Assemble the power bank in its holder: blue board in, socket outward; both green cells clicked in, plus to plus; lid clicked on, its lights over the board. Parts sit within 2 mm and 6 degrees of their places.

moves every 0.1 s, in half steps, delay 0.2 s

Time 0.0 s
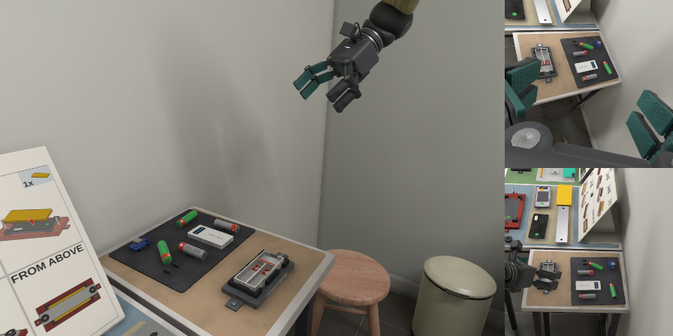C518 R532517418430568477460489591112e576396343

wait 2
R496506502502500498500
R488516503502498496500e495500512
R480526505504496494500e495500522
R475536509506496492500e489502525
R470544508509494490500e484504533
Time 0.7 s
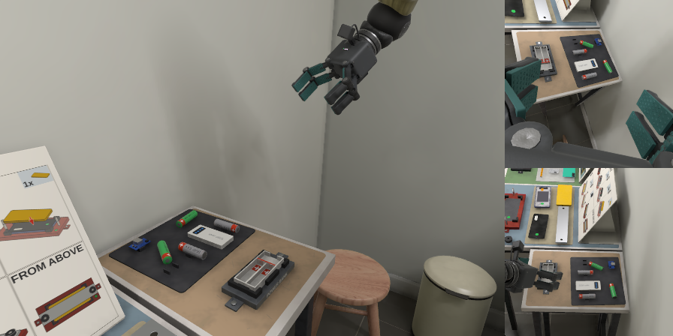C518 R531519418431569477459489591112e575396344

R462554508511492489500e482504539
R454562508513492489500e480506543
R448568505515492489500e477508549
R444572501517490487500e477510553
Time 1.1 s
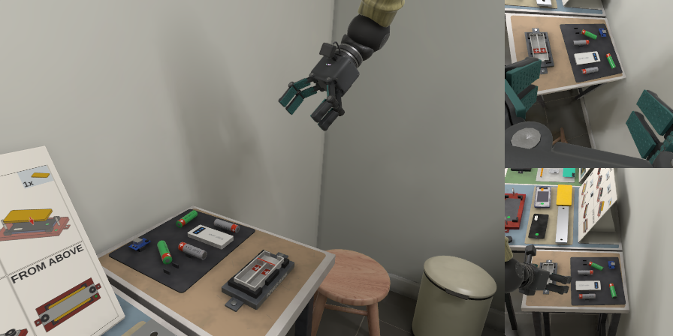C518 R524529420437575478454487588112e572397352

R440576495517488487500e477514559
R434576490517488489500e475516563
R431574484519486489500e474518565
R429572476519486491500e474520567
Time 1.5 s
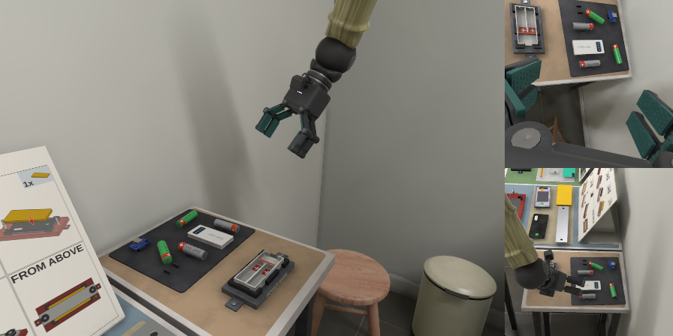C518 R512545420447583483445482582112e567400364

R428568468518486493500e476524569
R426562464518488493500e478528571
R426554458518488495500e482528573
R428542454516488495500e484530571
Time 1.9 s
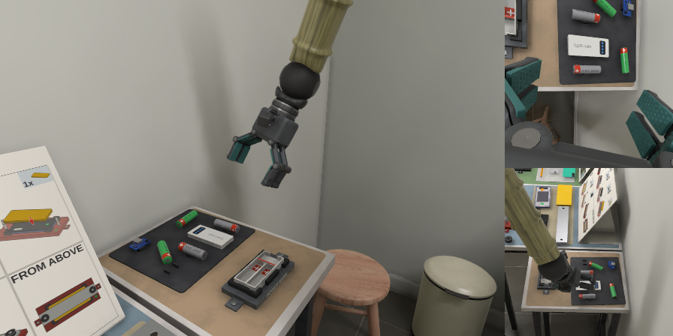C518 R496561416455588489435476572112e560405379

R433532450516490497500e486532571
R435522450516492499500e490534572
R441514451512492499500e492536572
R444504453510494499500e494534566
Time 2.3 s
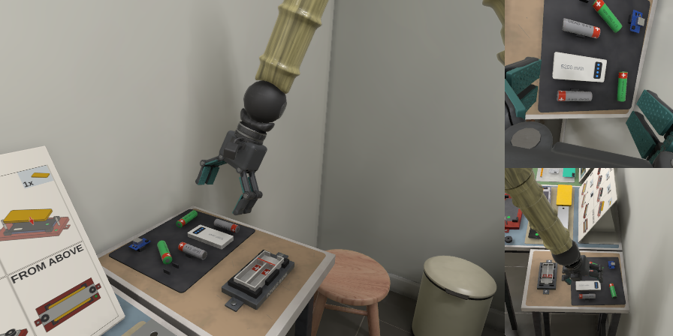C518 R478573405459591498428469562112e555413397

R450496455510494499500e495534562
R456490460510496501500e497532554
R462486466508498500500e496530546
R468484470506498500500e498526542
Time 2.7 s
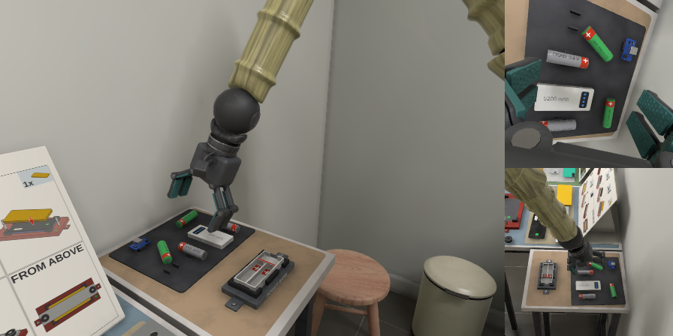C518 R467573395461592504424465555112e553421410

R475484475506498500500e498524536
R479486481e498520528
R485486485502500500500e499516522
R491490487502500500500e501512516
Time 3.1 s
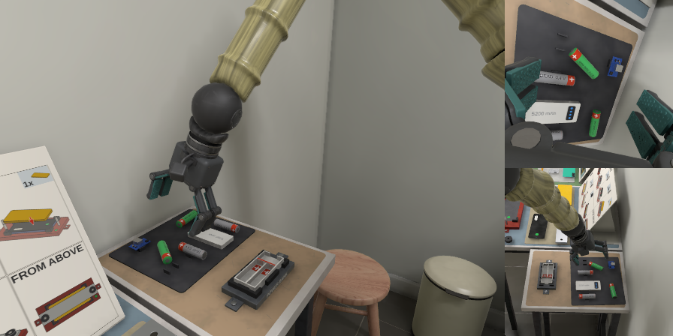C518 R461570389461592509424462553112e553425416

R494494492502500500500e499508510
R496496496e500504506
hold
hold
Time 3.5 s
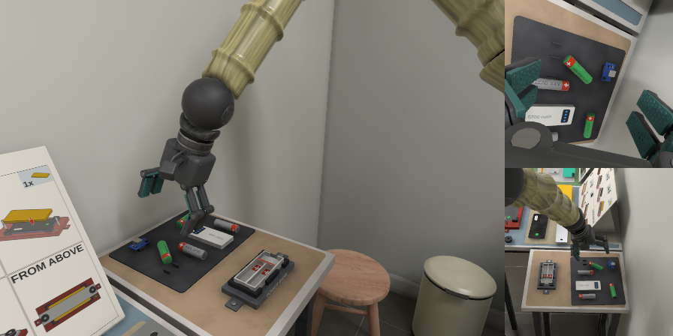C518 R458568387461591510424462552112e552427420

R485512511499500490460
R467524522495500480460
R452534529493500474460
R448538533492498470460
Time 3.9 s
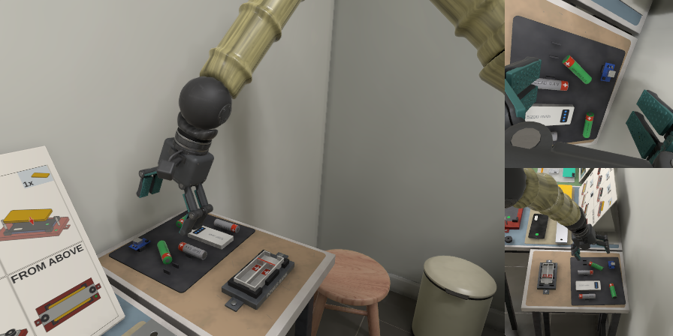C518 R457569388463593510423464552112e551429421

R448536533492498468460
R448536533492500470460
R457530526493500476477
R469522518495498482500
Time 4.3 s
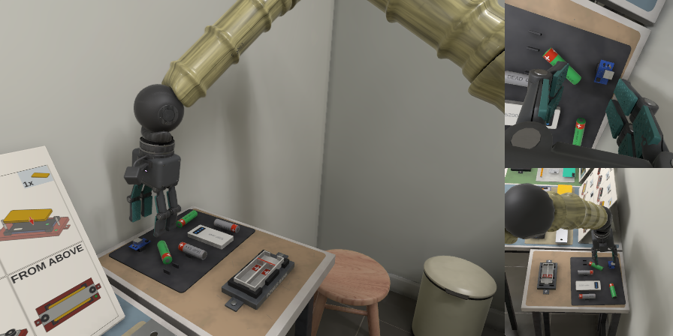C518 R446577395486599504416486553050e541447432

R483510509
R496502504500500498500
hold
hold
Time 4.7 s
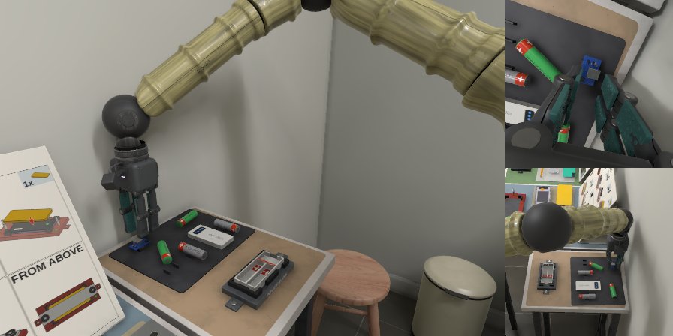C518 R438582400500600500415500553027e533459434

R498510500
R498518500
R498520500
R498516500500502502500
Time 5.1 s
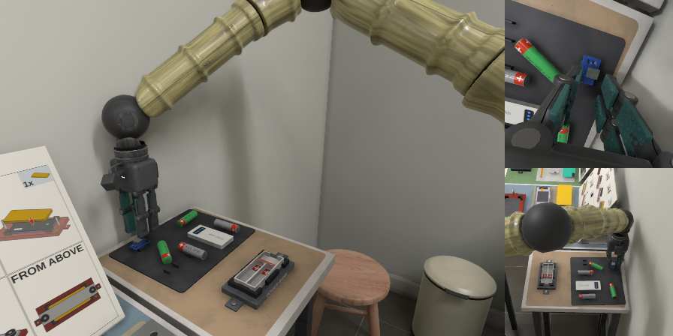C518 R438582400500600500415500553027e533459434

R500512500
R502510498
hold
hold
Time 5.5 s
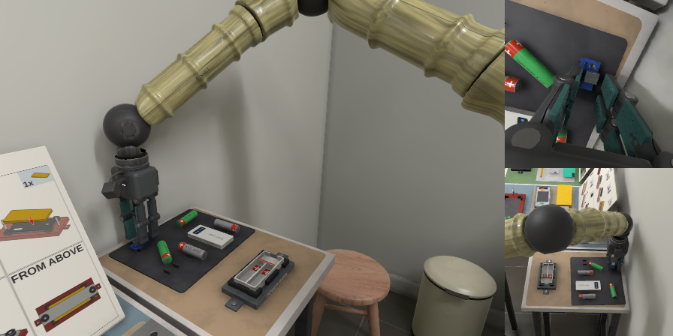C518 R438586400500600500416500554027e531461434

R500498500500500500482
hold
hold
hold
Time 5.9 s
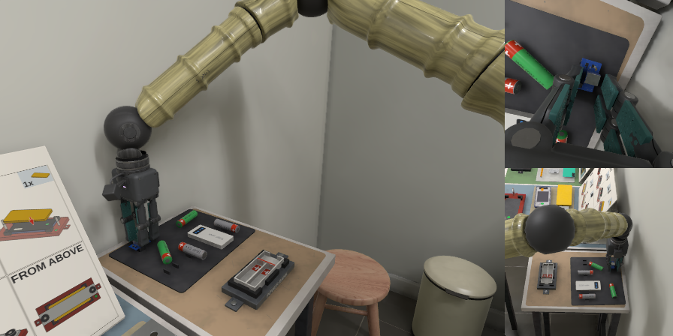C518 R438587400500600500416500554023e531461434

hold
R500500500500500500494
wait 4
R500488498e500490492
R502476498
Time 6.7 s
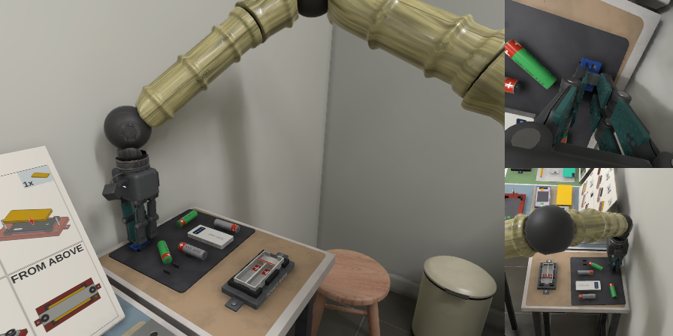C518 R438587400500600500416500554015e531462434

R512470495500510500500
R525472491500522500500
R539476486500530500500
R549480483500534498500
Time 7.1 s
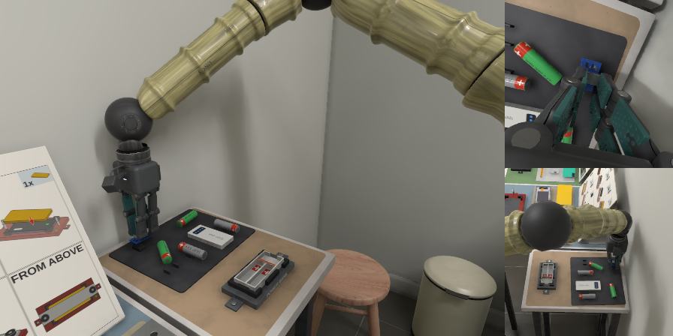C518 R440582399500600500419500558015e533458433

R557486481500536498500
R559490481500538500500
R561494481500538500500e525452479
R563496479500536498500
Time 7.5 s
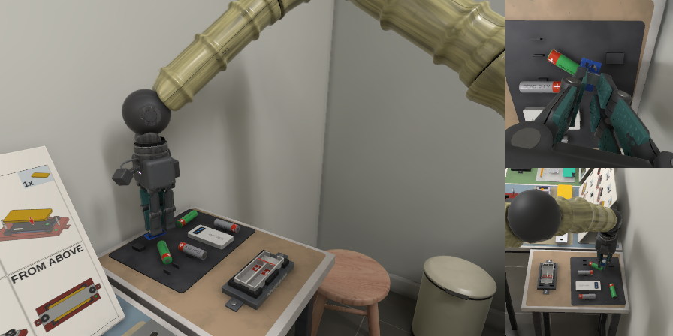C518 R453579395499600500440500580015e541447431

R561498479500536498500
R561500481500536498500
R561500481500536500500
R561498479500536500500e520456465
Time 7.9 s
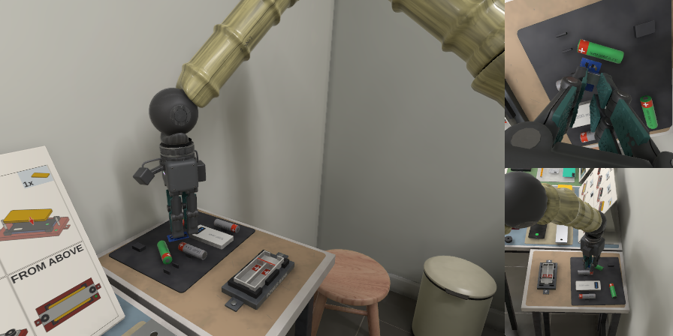C518 R465578391500600500462500592015e545439427

R561498479500536498500e518456461
R561500479500536498500
R561500479500536500500
R561498481500536500500
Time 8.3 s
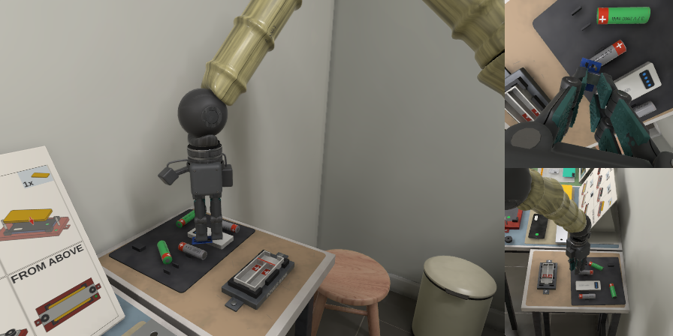C518 R479578387500600500489500599015e549430420

R563498479500536500500
R561502479500536498500e511464449
R561504481500536498500e507466444
R561504479500536500500e507468446
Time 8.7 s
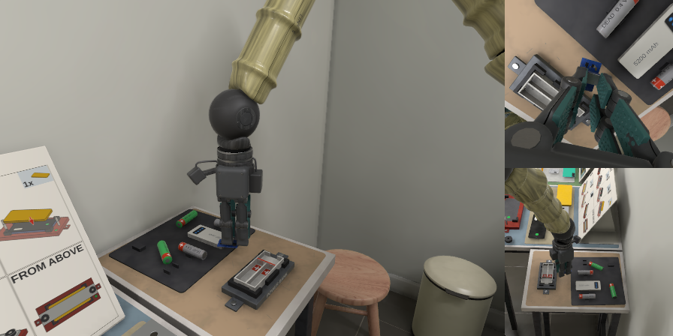C518 R492578383499600500517500599015e553421410

R557504481500536500500e503472446
R551506485500536500500e501476446
R541508486498532498500e496484454
R531508490500526498500e494490464
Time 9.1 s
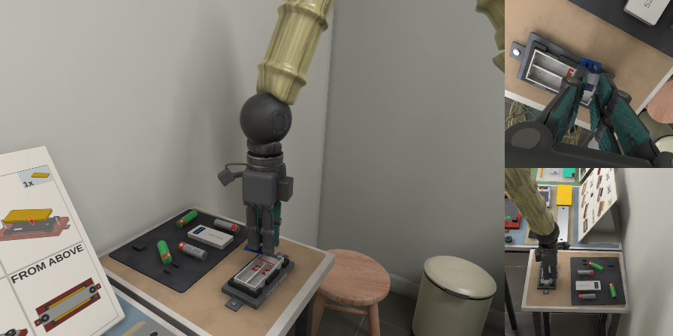C518 R505579378499600501543500590015e554414397

R516504495500514500500e497496482
R504502498500504500500
hold
hold
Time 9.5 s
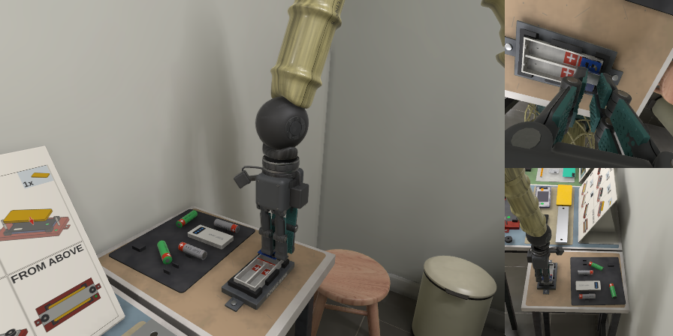C518 R511581377500600500557500582015e553411389

R500504498
R502510498
R502510500
R502508500
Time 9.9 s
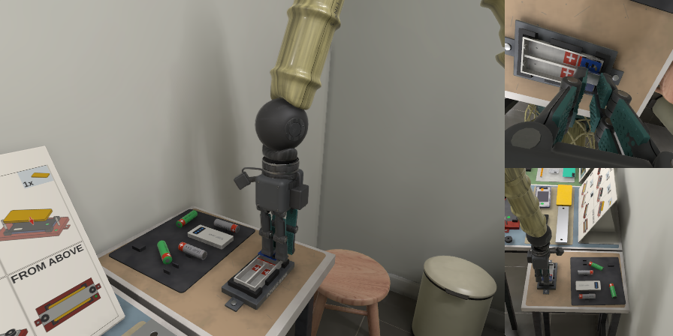C518 R511581376500600500557500582015e553411389

R502508498
R500508498
R498508500
R500508500
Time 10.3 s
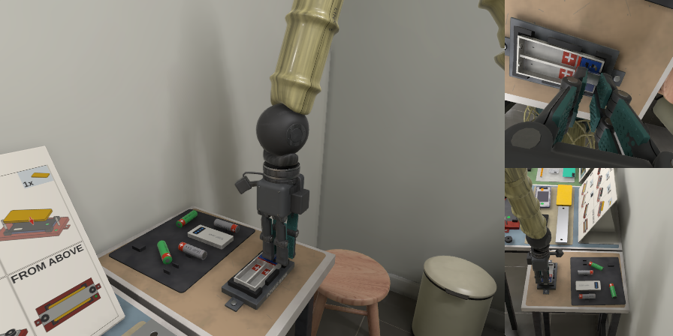C518 R511584376500600500557500582015e550412388

hold
hold
R500504500500500500510
R500504500500500500507
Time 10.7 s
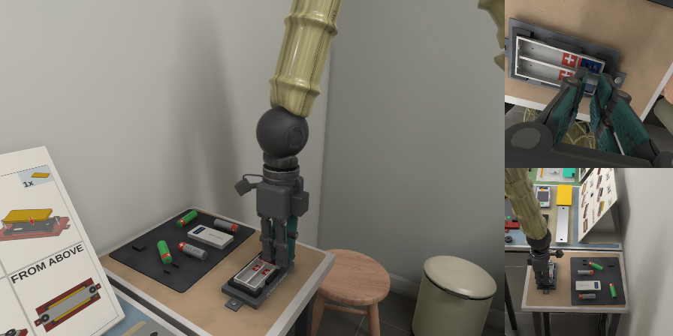C518 R511584376500600500557500582015e549413387

hold
hold
hold
hold
